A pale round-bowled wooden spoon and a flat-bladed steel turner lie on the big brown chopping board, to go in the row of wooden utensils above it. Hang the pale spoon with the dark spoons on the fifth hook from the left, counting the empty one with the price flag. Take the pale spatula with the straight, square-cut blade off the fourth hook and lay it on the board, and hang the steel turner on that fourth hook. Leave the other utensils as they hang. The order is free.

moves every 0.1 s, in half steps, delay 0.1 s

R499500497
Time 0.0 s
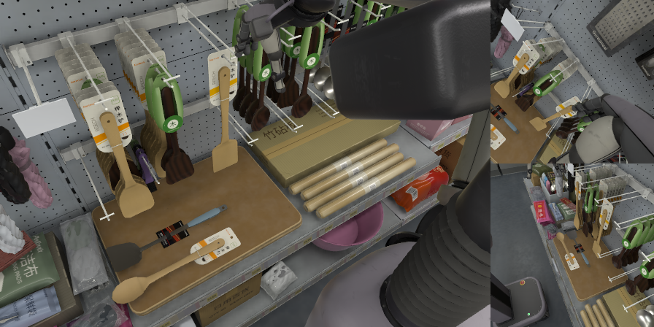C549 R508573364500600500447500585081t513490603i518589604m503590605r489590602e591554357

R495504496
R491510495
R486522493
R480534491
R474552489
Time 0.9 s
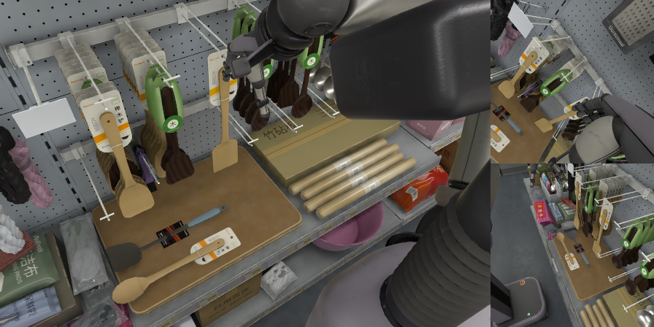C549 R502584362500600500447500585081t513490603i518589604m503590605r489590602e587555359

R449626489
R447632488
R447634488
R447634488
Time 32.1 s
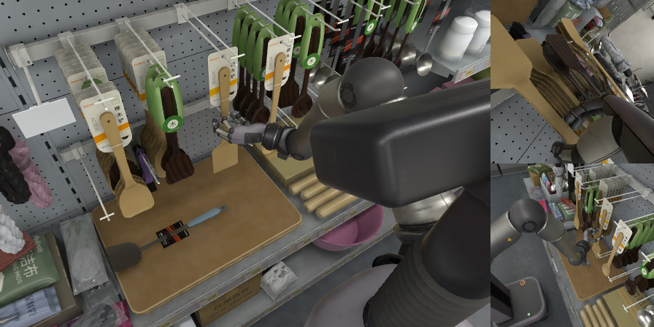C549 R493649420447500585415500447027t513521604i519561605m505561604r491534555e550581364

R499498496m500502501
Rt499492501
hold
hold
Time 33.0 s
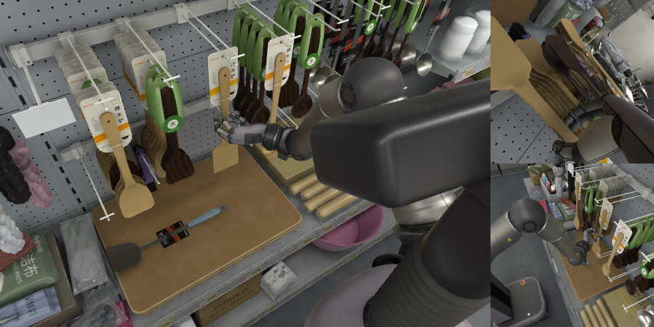C549 R493650420447500585415500447020t513523605i520557605m505555606r491534556e550581364

R499498497t500498500i500496500m500501499
Ri500498500
Rt502516495i499495498m500491497r500500499
Rt504533486i499489496m499484494r500500497
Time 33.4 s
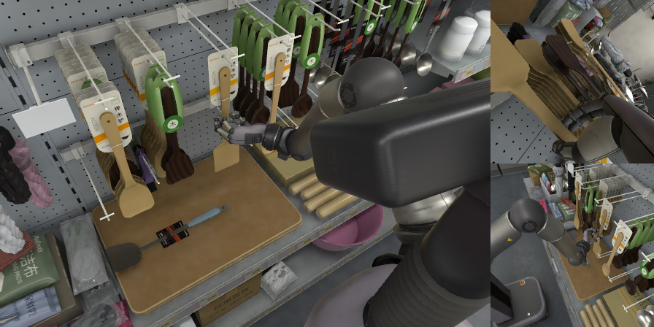C549 R493650420447500585415500447020t512522605i520554605m505556605r491534556e550581364

Rt506541477i498482493m499479490
Ri498482492
Rt505537479i497481492r500500498
Rt504535481i497482493r500500498
Rt504532483i497484494m500481491r500500498
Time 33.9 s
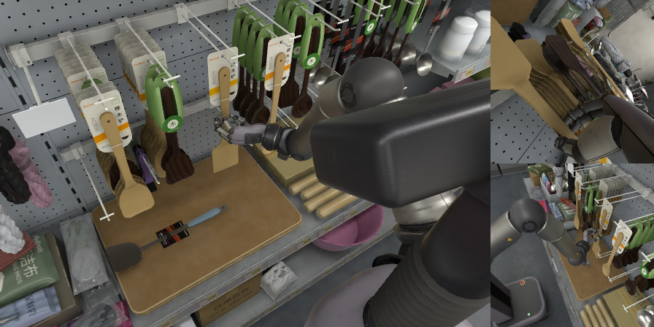C549 R493650420447500585415500447015t513527604i520554605m504554605r491534552e550581364

Rt504530486i498486495m500483492r500500498
Rt503527488i498487496m501484493r500500498
Rt503525489i498488496m501485493r500501498
Rt502523491i498489496m500486494r500501498
R502498494t502522492i498490497m498487495r500501498
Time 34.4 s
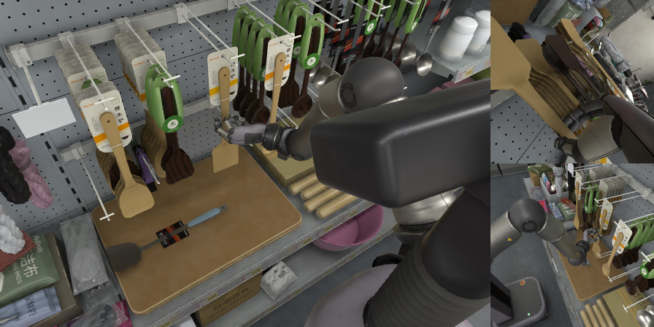C549 R493649420447500585415500447015t513526604i520554605m506554605r491535549e550581364

R504496489t502521492
R511496481r500501499
R516494472e512486496
R520496467t502523491m500486494e515484494
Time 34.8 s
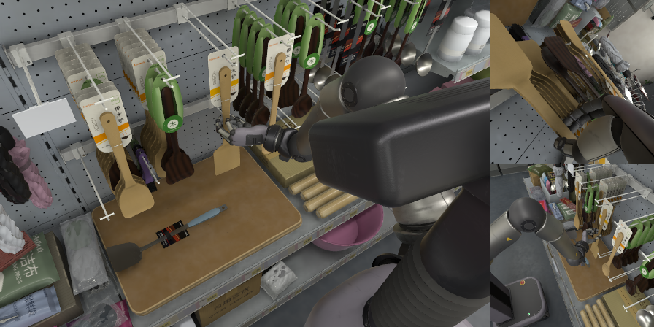C549 R494649418447500585415500447016t513526604i519554605m505554606r491536547e550581363

R521496463t502524490i499489496m500486493
R518498466
R515498474
Rt502525489i499489496m499485493
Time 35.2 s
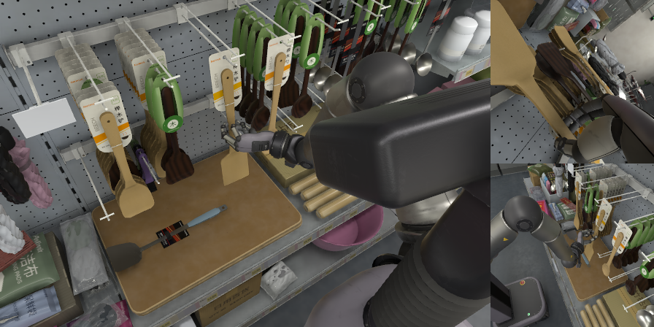C549 R497649413447500585415500447016t513526604i519554605m505554605r491536547e552578362

R505500491
Rt503526489i499488496
Rt503527488m500484492
hold
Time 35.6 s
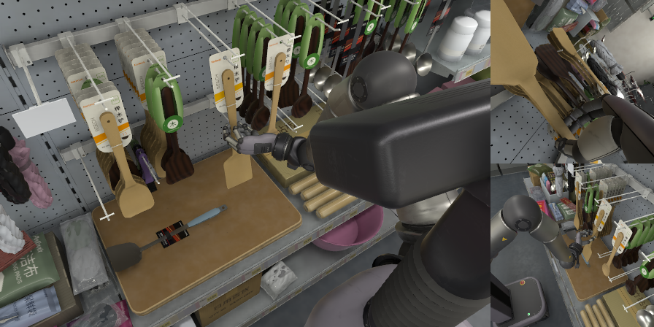C549 R498649412447500585415500447015t512526604i520554605m504554605r491536547e553578362

hold
R502500494
R504498489
R507498486
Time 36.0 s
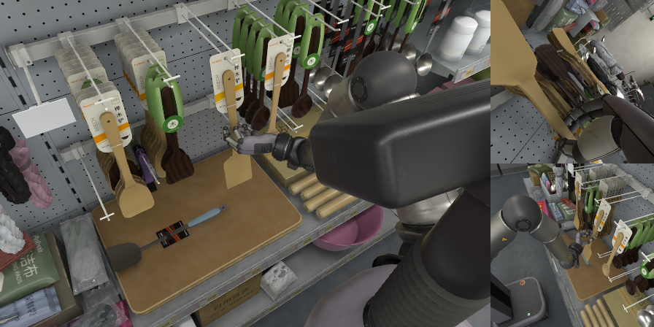C549 R498649411447500585415500447015t512526604i520554605m504554605r491536547e553578362

R508498482t504526489i498489496
R510500482
R511500481
R511500481
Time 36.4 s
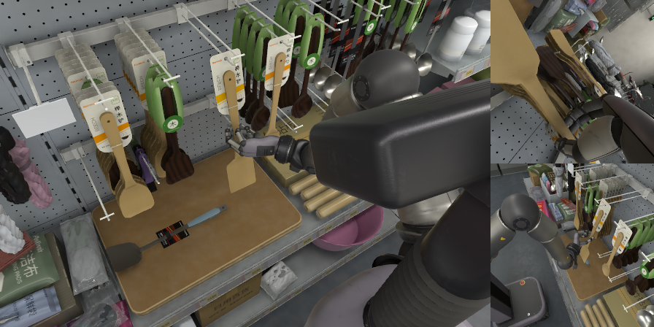C549 R500649409447500585415499447015t512526604i519554604m504554605r491536547e553577361

R512500479
R511502481
R511502481
R511502481
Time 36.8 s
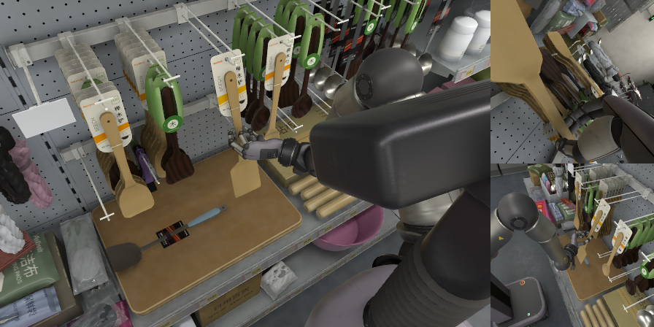C549 R501648407447500585415499447015t511526604i519554604m504554605r491536547e554575361

R512500479
R512498479
R512496479
R511494481
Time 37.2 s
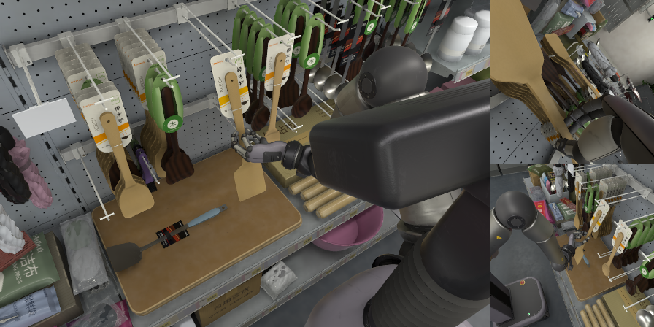C549 R503648404447500585415500447015t510526604i519554605m504553605r491536547e554574360

R511494481
R512494479
R512494477
R513494475
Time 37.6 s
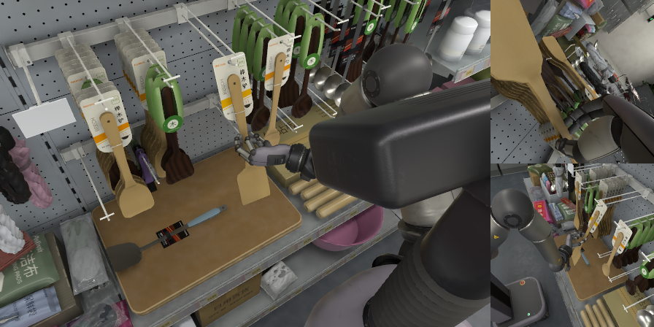C549 R505647401447500585415500447015t511526604i519554605m505553605r491536547e555573359

R513494475
R511496481
R506498487
hold
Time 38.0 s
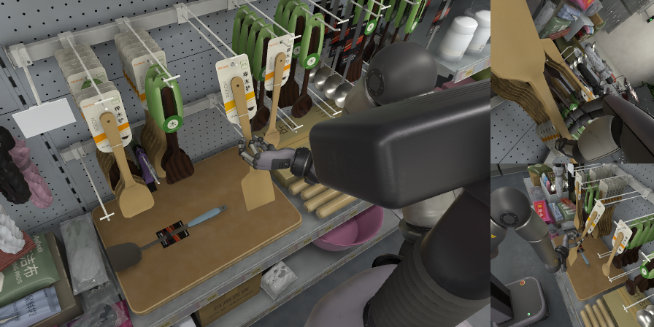C549 R507646398447500585415500447015t511526604i519554605m505553605r491536547e556571358

hold
hold
R494500504
R490504511
R484508522t506526489i499488496
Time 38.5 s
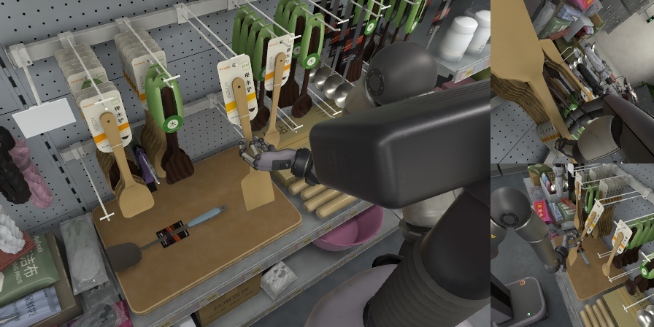C549 R507646398447500585415500447015t511526604i519554605m505553605r491536547e556571358

R479510531
R474510538
R471510541
R471508541
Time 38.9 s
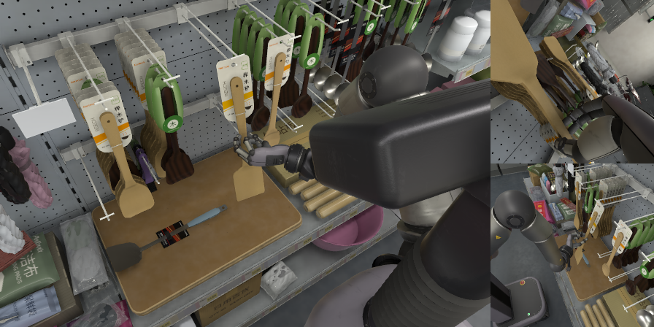C549 R503648403447500585415500447015t512526604i520554605m505553604r491536547e554574359

R472506539
R478504533t504522491i499492497
R483502524t503520492
R489500513m500485492
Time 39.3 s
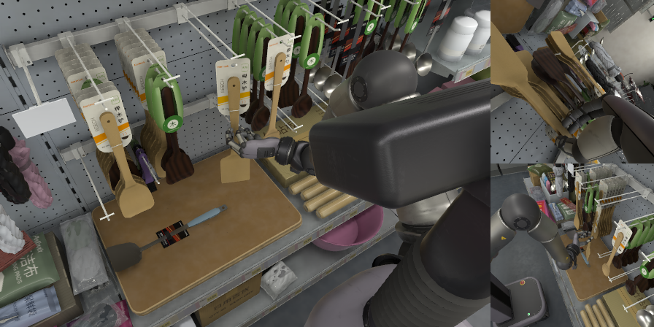C549 R499649409447500585415500447012t513528604i520552604m505554605r491536547e553577361

Rt503519493
Ri499493498
Rt502518493i499494498
hold
Ri499495498m498486492
Rt501509497i499497499m499493496
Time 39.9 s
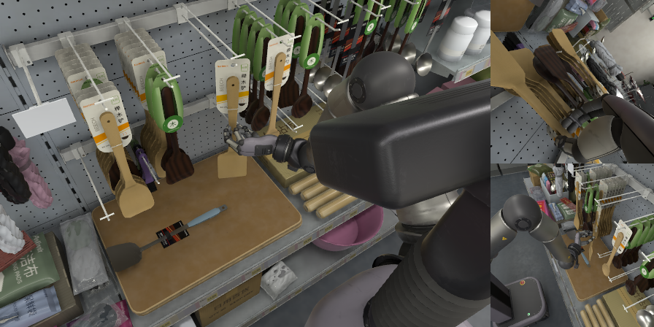C549 R498649411447500585415500447012t514528604i520551604m506554605r491536547e552578362

Rt501500500i501500500m501500500
Rt501498500i501501500m501501500
Rt500493501i501505501m501505501r500500501
Rt499489501i500510501m500509500r500499504
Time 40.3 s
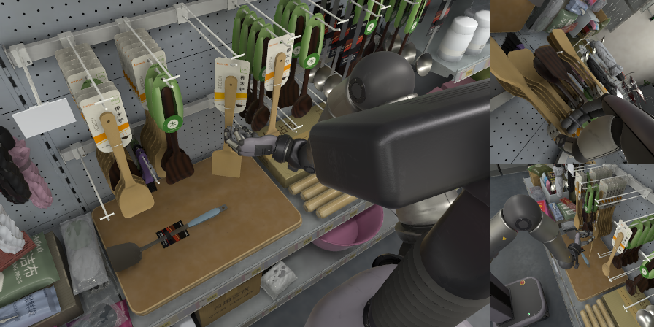C549 R498650411447500585415500447010t514529603i520551604m506553605r491536547e552578362

Rt499490501i500508501r500498505
Ri500506501r500498506
Rm499502500
Rm499500500r500500503
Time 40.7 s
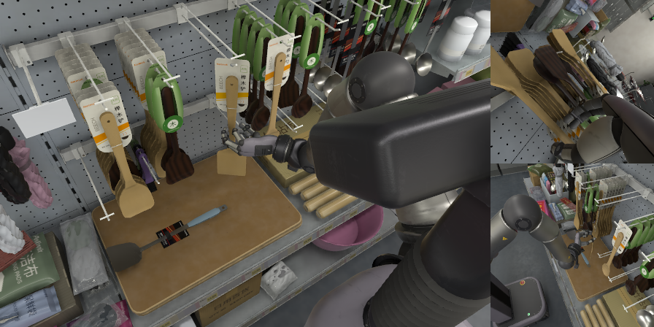C549 R498650411447500585415500447030t513518605i520560605m506561605r491534552e552578362

Rr500500502
hold
hold
hold
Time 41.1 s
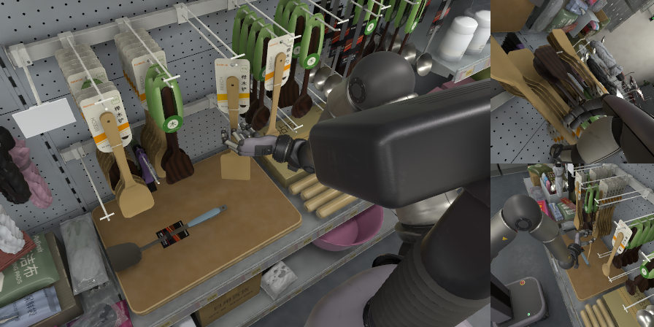C549 R498650411447500585415500447032t513517605i520561605m505562605r491534555e552578362

hold
hold
hold
hold
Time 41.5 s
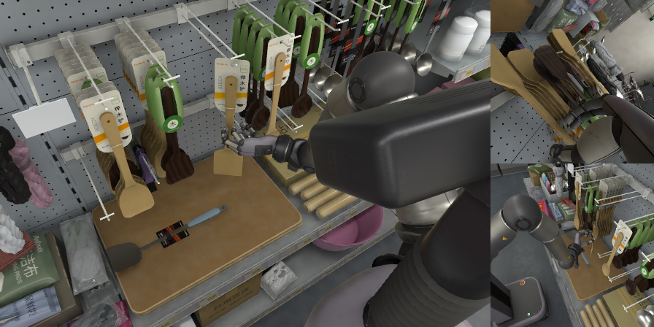C549 R498650411447500585415500447032t513517605i520561605m505562605r491534555e552578362

hold
hold
hold
hold
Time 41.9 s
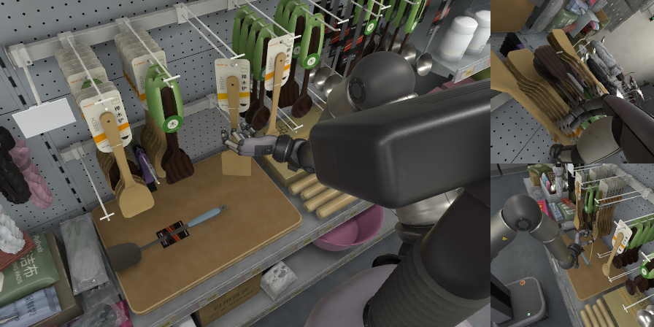C549 R498650411447500585415500447032t513517605i520561605m505562605r491534555e552578362

hold
hold
hold
hold
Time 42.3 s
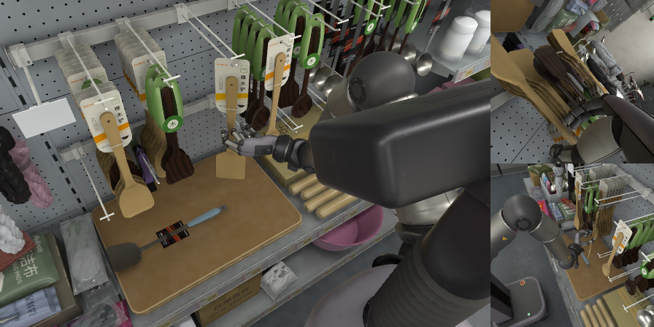C549 R498650411447500585415500447032t513517605i520561605m505562605r491534555e552578362

hold
hold
hold
hold
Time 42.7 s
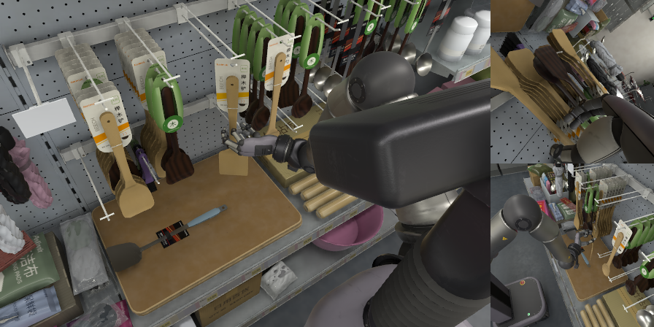C549 R498650411447500585415500447032t513517605i520561605m505562605r491534555e552578362

hold
hold
hold
hold
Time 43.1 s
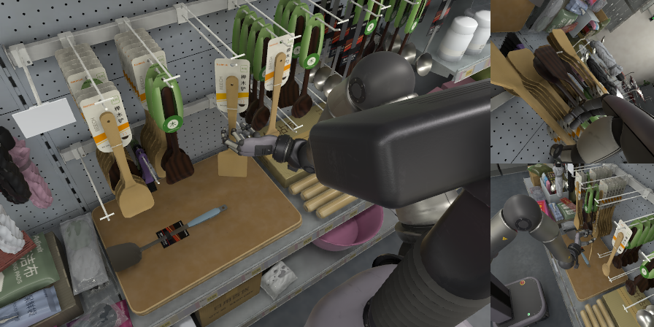C549 R498650411447500585415500447032t513517605i520561605m505562605r491534555e552578362

hold
R498498499500510500500
R494498498500520500500
R491498497500532500500
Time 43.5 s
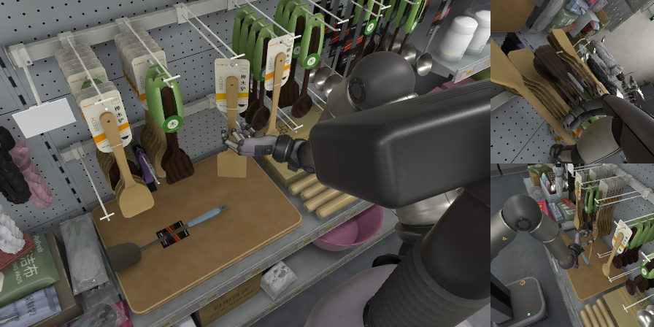C549 R498650411448500585415500448032t513517605i520561605m505562605r491534555e552578362

R489498496500542500500
R489498496501546498500e480494485
R491500497501550498500
R491500497501550498500
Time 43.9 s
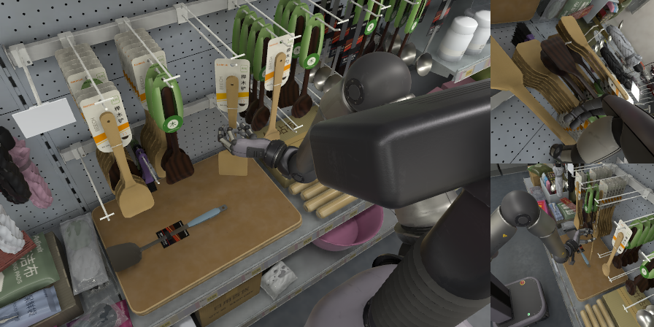C549 R497649411466500594406499466032t513517605i520561605m505562605r491534555e549576359

R491500497500548500500
R491500497500544500500
R492498497500536500500
R494498498500524500500
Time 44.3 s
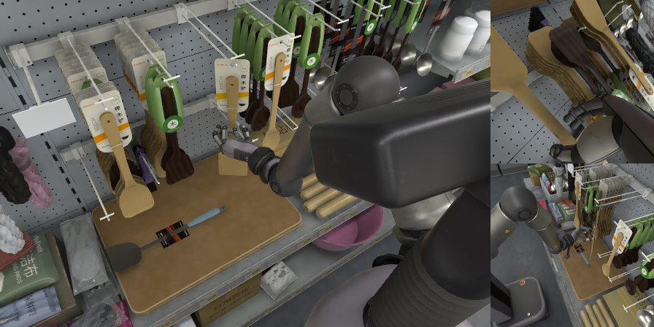C549 R497649411493500600400500493032t513517605i520561605m505562605r491534555e544577357

hold
hold
hold
hold
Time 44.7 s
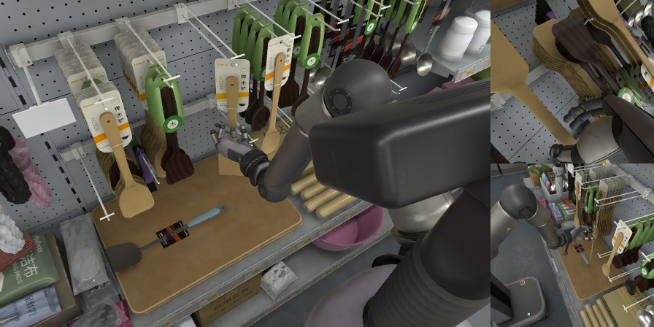C549 R496649411503500600400500503032t513517605i520561605m505562605r491534555e542577356

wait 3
R500498500
hold
hold
R502498501t500504500i500498500m500499500
R503498503t501511498i499495499m500496499r500500499
R503498503t500504500i500498500m500499500r501500500
Rt500499500m500499500r500500501
